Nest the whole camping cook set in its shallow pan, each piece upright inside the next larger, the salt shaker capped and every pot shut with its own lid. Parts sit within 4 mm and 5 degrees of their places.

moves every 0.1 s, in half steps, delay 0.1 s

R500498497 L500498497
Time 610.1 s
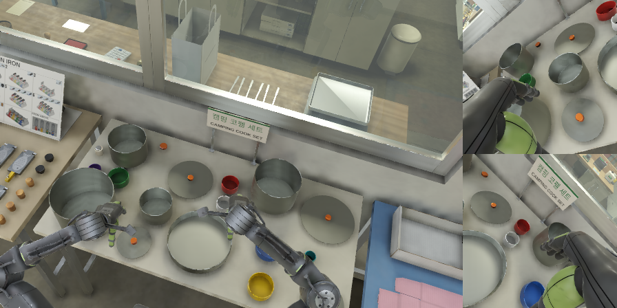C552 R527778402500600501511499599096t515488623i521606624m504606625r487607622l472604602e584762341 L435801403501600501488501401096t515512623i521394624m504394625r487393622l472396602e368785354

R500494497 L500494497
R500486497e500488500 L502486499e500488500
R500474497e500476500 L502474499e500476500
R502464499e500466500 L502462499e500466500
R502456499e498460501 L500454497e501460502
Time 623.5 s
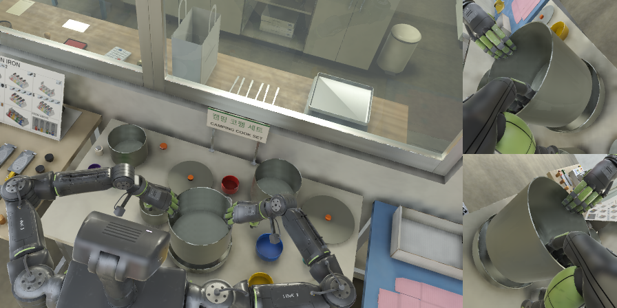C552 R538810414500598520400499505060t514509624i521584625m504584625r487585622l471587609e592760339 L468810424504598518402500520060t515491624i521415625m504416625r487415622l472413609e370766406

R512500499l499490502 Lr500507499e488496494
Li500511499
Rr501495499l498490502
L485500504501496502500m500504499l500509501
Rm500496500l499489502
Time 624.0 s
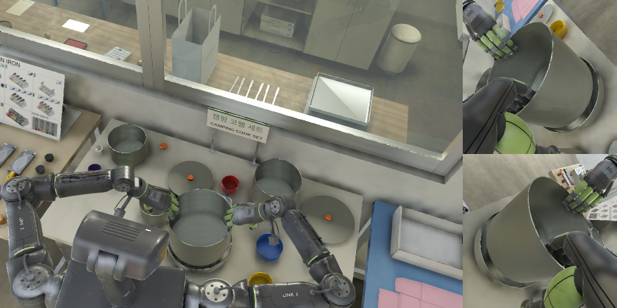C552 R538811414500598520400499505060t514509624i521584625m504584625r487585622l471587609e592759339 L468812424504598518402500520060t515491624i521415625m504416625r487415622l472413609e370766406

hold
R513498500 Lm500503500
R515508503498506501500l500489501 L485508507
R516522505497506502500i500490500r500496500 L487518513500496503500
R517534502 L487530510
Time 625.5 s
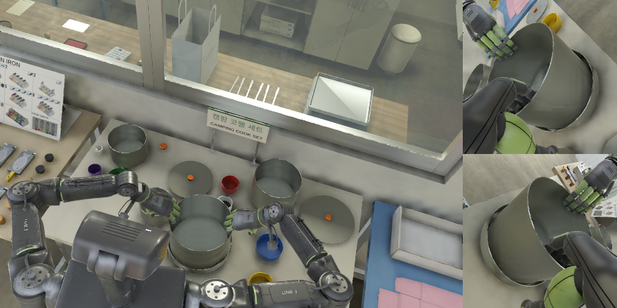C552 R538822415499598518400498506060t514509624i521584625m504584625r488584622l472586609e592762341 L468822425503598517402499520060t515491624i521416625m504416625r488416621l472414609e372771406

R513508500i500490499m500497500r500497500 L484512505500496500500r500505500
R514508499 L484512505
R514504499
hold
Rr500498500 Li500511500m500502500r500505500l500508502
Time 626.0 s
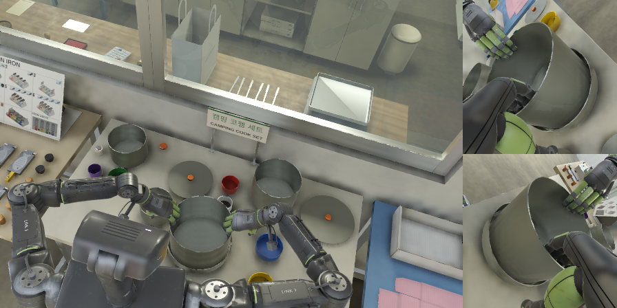C552 R538824415500598518400499505060t514509624i521584625m504584625r488584622l472586609e592762342 L468824425503599517402499521060t515491624i521415625m504416625r488415621l472413609e372772406

Rl500490502
Rt501494500i500496500m500503500r500504500l501494502 Lt500506500i500505501m501496501r499499501l501505501
R510498500t501488500i500504501m500512500r500510500l503498500 L488500504t500512500i499497501m501488500r499491501l503500499
R504498499i500506501m500513499r500512500l502498500 L492500503i499496501m501486500r499490500l502498499
R497496500t500493500i500506501r500510500l502498500 L500496500i500495501m500492500r500491499l503500499
R493490501i500506500m500503500r500504500l502498500 L506490498i500495500
R491478502500504500500i500505499l502498500 L506478498502496499500i501495499m499501500l501502500
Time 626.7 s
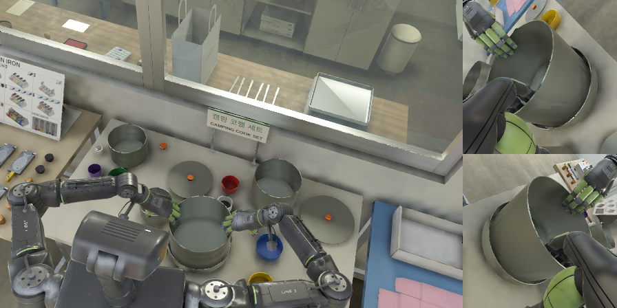C552 R538824416500598518400499507082t515497624i521592626m504597625r488598622l474589609e592762342 L468824426502599517402499519082t515502624i521409627m505402625r487404622l476411608e372772406

R492466499r500499500 L503468498i500496499l498496500
R495456496502504499500m500499500l499505499 L500460497503496498500i500497499l497494499
R498456497503504498500l497507499 L499458498505496496500e494476502
R498470497 L496472498l498495498
Rl498504499
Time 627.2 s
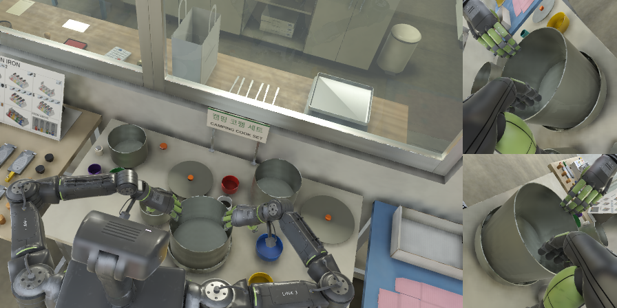C552 R537815416502598519401500510084t515497624i521596625m504597625r488597622l474594607e592761340 L469816426503598520401500516084t515503624i521404626m504403625r487403621l473406607e371767407

Rl499503499 L499498498
Ll499500500
hold
hold
R496498498 L496498495
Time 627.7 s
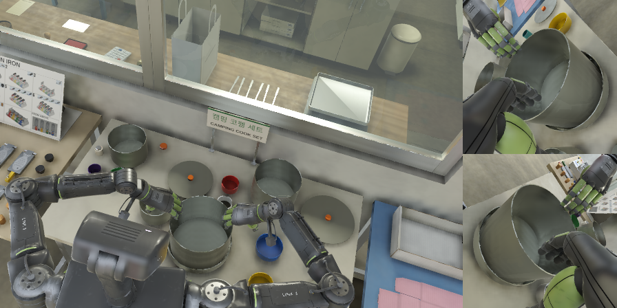C552 R537815416502598519400500510084t515497624i521596625m504596625r488597622l473597606e592761340 L469815426503598519401500516084t515503624i521404626m504403625r487403621l472403606e372767407

R493498498 L495500496
hold
L496498498
hold
hold
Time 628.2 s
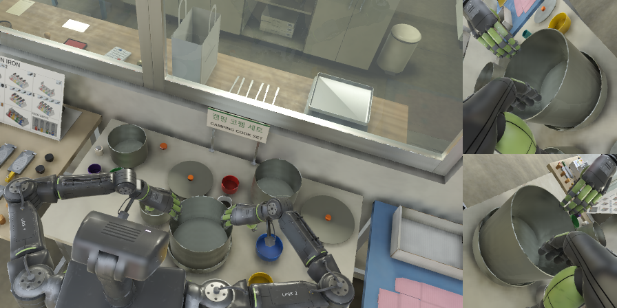C552 R537815416502598519400500510084t515497624i521596625m504596625r488597622l473597606e592761340 L469815426503598519401500516084t515503624i521404626m504403625r487403621l472403606e371768406

R499486498 L499486498
R499474498 L499474498
R496472498 L498470497
R496474498 L498474497
L497484500
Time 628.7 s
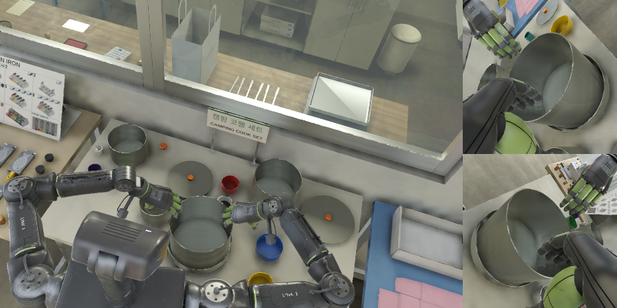C552 R537810416502598519400500510084t515497624i521596625m504596625r488597622l473597606e592760340 L469810426503598520401500516084t515503624i521404626m504403625r487403621l472403606e371765407

R499494498
L499498498
hold
hold
B501495500
B502487500
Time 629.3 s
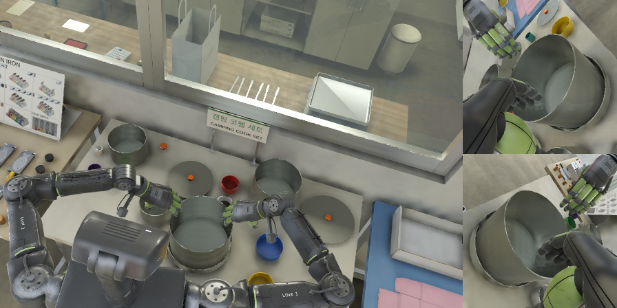C552 R537809416502598519400500510084t515497624i521596625m504596625r488597622l473597606e593760340 L469810426503598520401500516084t515503624i521404626m504403625r487403621l472403606e372765407

B504478500
L507498499500500500500 B506469500
B507461500
B508454500
B509449500
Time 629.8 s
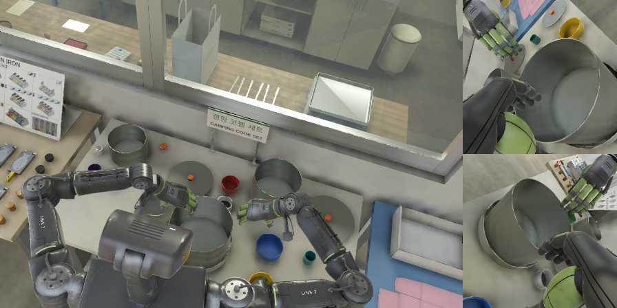C552 R555809418502598519401500510084t515497624i521596625m504596625r488597622l473597606e611760343 L487810429504598519401501516084t515503624i521404626m504403625r487403621l472403606e390765409

B510446500
B511444500
B511443500
B510443500
B509446500
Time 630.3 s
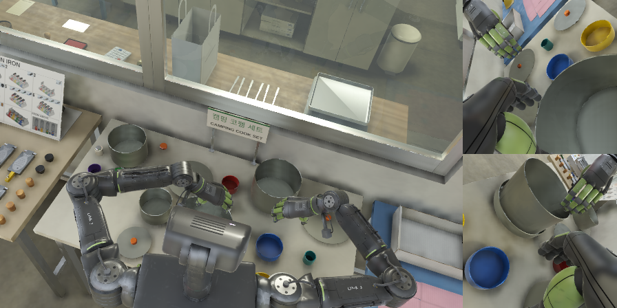C552 R586809423502598519400500510084t515497624i521596625m504596625r488597622l473597606e642760347 L518810433504598519401500516084t515503624i521404626m504403625r487403621l472403606e421765413

L496498495 B509450500
B508455499
B507462499
B505470500
B504478501
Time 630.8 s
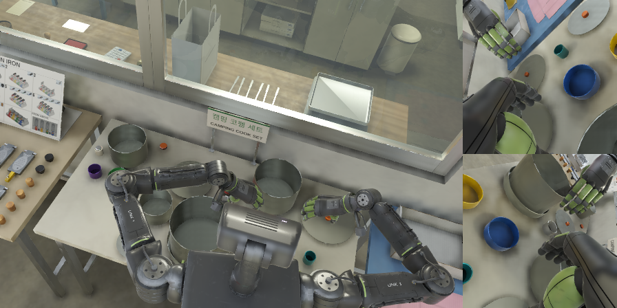C552 R610809425502598519401500510084t515497624i521596625m504596625r488597622l473597606e665760350 L542810436503598519401500516084t515503624i521404626m504403625r487403621l472403606e443765416

B503487500
hold
hold
hold
hold
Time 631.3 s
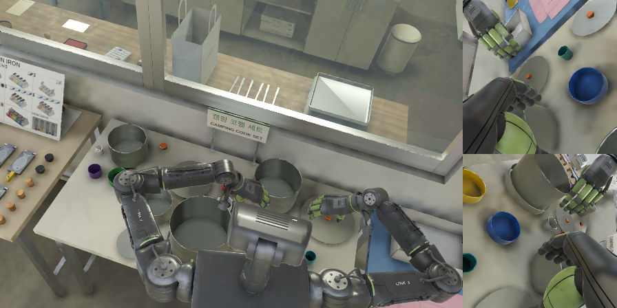C552 R612809426502598519400500510084t515497624i521596625m504596625r488597622l473597606e668760351 L544810436504598519401501516084t515503624i521404626m504403625r487403621l472403606e446765417

hold
hold
hold
hold
hold
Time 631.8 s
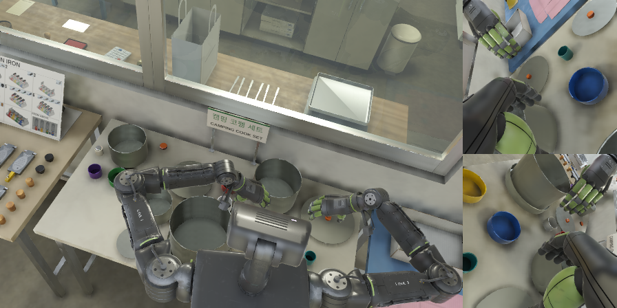C552 R613809426502598519401500510084t515497624i521596625m504596625r488597622l473597606e668760351 L545810436504598519401500516084t515503624i521404626m504403625r487403621l472403606e447765417

R495498519t500509500i500491500m500491500r500492500l500493503 L499498518t500492500i500508500m500508500r500509500l501510503
R493500546t500505500i499497500m500498500r500494500l500495502 L506500544t500488500i500511500m500512500r500512500
R488502573t500520501i499490501m500495500r500494500l500495502 L511502570t500492500i500506500m500506500r500505500l500507502
R485504592500498500500t500504500i500495500m500495500r500495500l500495501 L510504588500502500500t501489500i500504500m500502500r500504500l500502501
R483506602t500502500i500497500m500495500 L510504598t500498500i500503500m500503500
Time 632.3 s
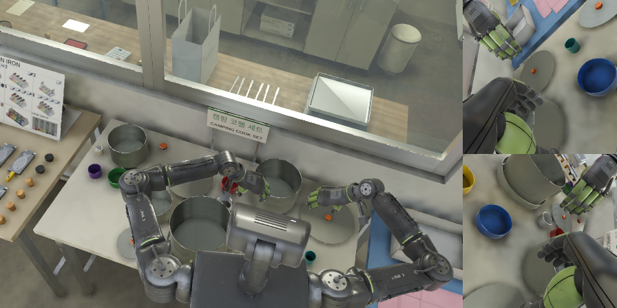C552 R611810441501598518400500509062t515511625i521586626m504590625r488589622l473589609e665763365 L547811451503598519401500517064t515491625i521413626m504412625r487412622l472412609e453767420

R481506603t500498499i500498499m500495500r500496500 L512506600502502499500t501486499i500508500m500505499e559504517
R481508603503498498500t500512499i500495500 L512506600t500502500i500501500m500503500e565500515
R483510602t502529495i500486499m500493499 L510508598502500499500
R485516592t500498500i500501500m500499500e439510585 L511514590502500499500
R487524578i500505500e443504570 L509524577
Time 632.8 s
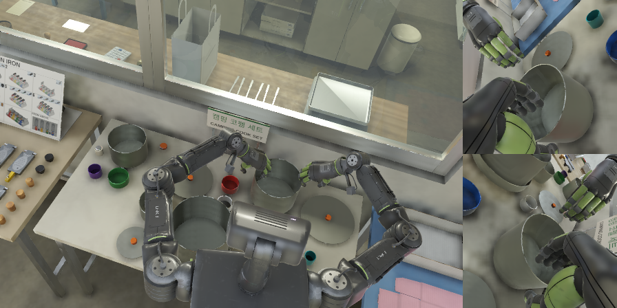C552 R607814469502598519400500508038t516526623i521577625m504582625r488585622l473587609e651767390 L550814478504598519402501518059t515490625i521416626m504416625r487414621l473413609e472768424

R491530550i500507500e457510546 L504530548502500499500
R495532519 L501532517
R497522500 L496520501503500500500
hold
L498498497
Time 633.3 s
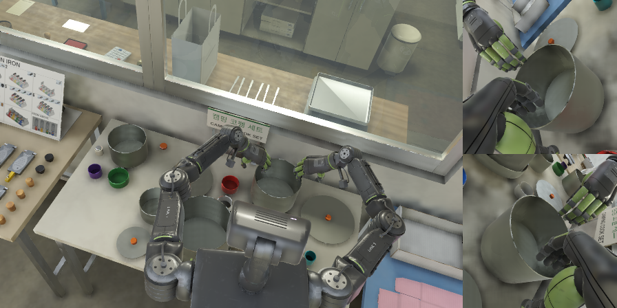C552 R606820476502598519400500508059t515510624i521584625m504584625r488585622l473587609e645770395 L551821485504598519402501518060t515490625i521416626m504416625r487414621l473413609e480770424

hold
hold
hold
R496512495501498502500 L492516493
R494528492 L487534490
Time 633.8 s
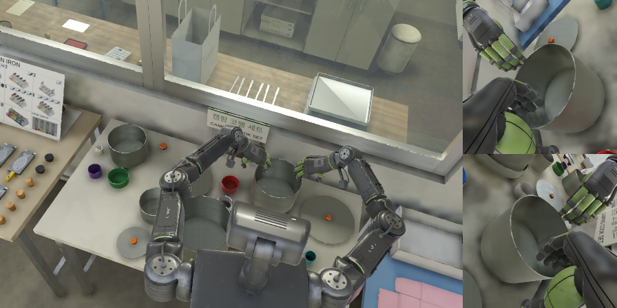C552 R606822476501598520400500508059t515510624i521584625m504584625r488585622l473587609e645770395 L551822485504598520402501518060t515490625i521416626m504416625r487414621l473413609e480771424

R495540494 L488548491498500501500
R499544496 L490548497
R509536495 L486538498
R518522494 L480522500
R521508494 L474508500
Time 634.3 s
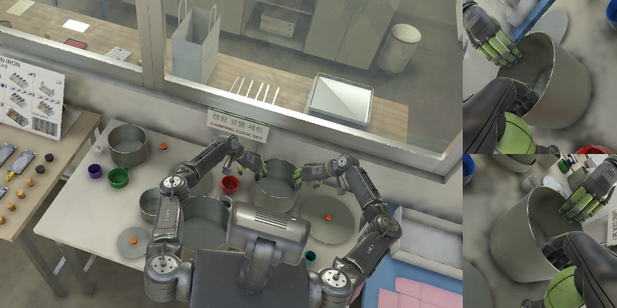C552 R607832475501598520400499507059t515510624i521584625m504584625r488585622l473587609e645775394 L547834484504598519402500518060t515490625i521416626m504416625r487414621l473413609e479777422

R518500494 L474500500
R514498495
Rl500496501 Lr501502500l499503501
Rr500497500l500495501 Li501503500r501504500l499504501
Ri501496500m500497500l500494501 Ll499505501
R509496498l500493502 L488496501500496500500i501504500m500503500r500505500l499506501
R509484498i500495501m500496500r500496499l500493502 L488486501m500503500l499508501
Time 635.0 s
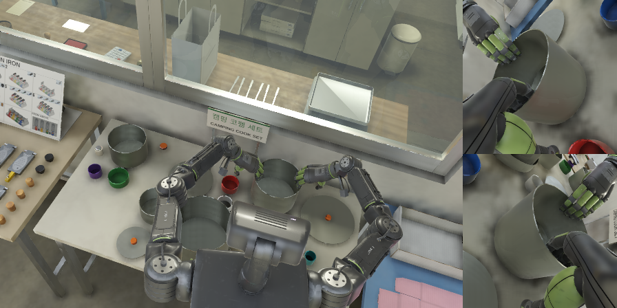C552 R609832475500598520400499506062t515509624i521587625m504586625r487587622l473590608e645775394 L545834484504598519402500519062t515490625i521414626m504414626r488413622l473409608e478778422

R508468497l500492502 L488470501i500504500m501503499r500505500l499508502
R506448495i500495500e509474498 L484448499i500505500m501503499r501505500l499508502e484472505
R504432492i500495500r500496500l500492502e510468497 L482432496i500505499r501505500e476464506
R496418488m500496499e514466495 L473420491r501505500l499508502e464458503
R488410481i501495500l499492502e514464492 L465412484m500503500r500505500l499509502e457460503
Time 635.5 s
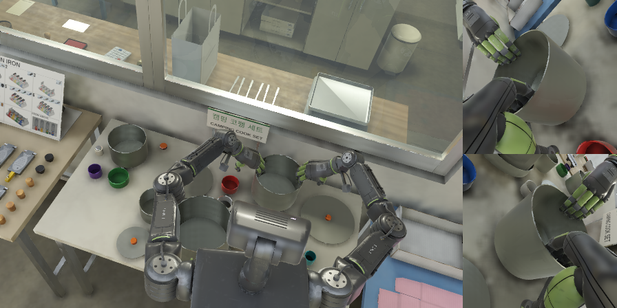C552 R608821474501598520400500506061t515509624i521585626m504585626r487585621l473589609e648769393 L545823483504598519402500519060t515491625i521415625m505415625r488414622l473411608e473770423

R478410472l499491501 L454412477r500505500
R470414465i501495499 L444418470l499509502
R464422460 L435426465l499509502
R457430455 L431432460i500505501m499502500
R452438451i500495500l500491502 L426438456r500505499
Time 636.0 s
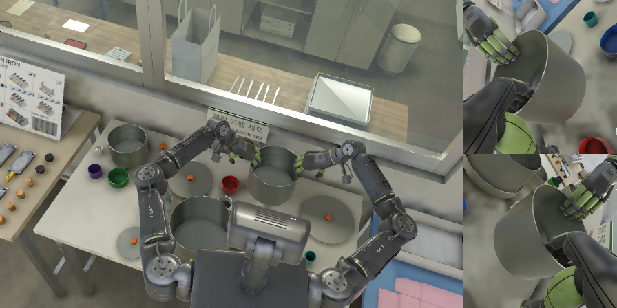C552 R598800466501598520400500505060t515509624i521585625m504584625r487585621l472588609e651761390 L535801475504598519402501519060t515491625i521415625m504416625r487415622l472412609e456762421

R448444449m500497500l500490502 L420446453498496501500l499510502e421474470
R444452447 L418454450m500503499r501506499
R441456444i500494500 L415458449i500506500
R440462443e502476496 L414464448l499510502
R439466441 L413468446l499511502
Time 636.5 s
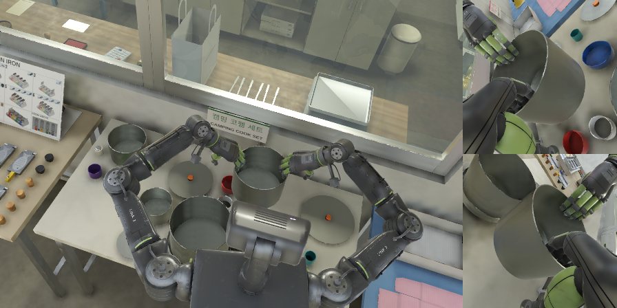C552 R580787452501598520400500505061t515509624i521585625m504585625r487585621l472588609e652756390 L518788461504598520402500520061t515491625i521415626m504415625r488415621l472412609e436758412

R439470441r501496500l499489502 L411474445i500507500
R439474441 L411476445r500506500e427494438
R438480439i501493500 L410482443l499512502e430494433
R438484439l499488502 L410484443e434498427
R438488439l499487503 L410490443i500507499l498512502e438502424
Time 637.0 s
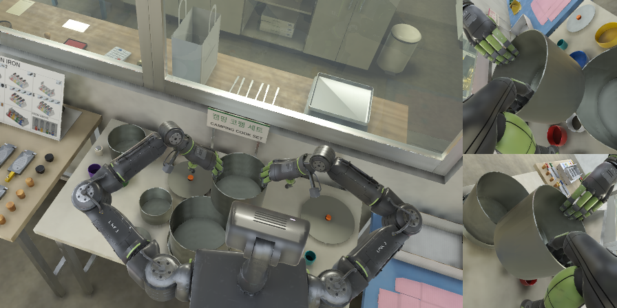C552 R560781436501598520400500505061t515509624i521585625m504585625r488585621l472588609e647750394 L498783446504598520402500520061t515491625i521415626m504415625r487414622l471412609e419757396

R438490439i500492500m500496499 L410492443i500508499m501503500l498513502e442500419
R438496439 L410496443r501507500
R439502438r500495500l499486502 L413500443499494498500i501508500
R446508443i500491500l499485502 L420508448m500504500
R455516452m500495500l499486502 L428516457l499513501
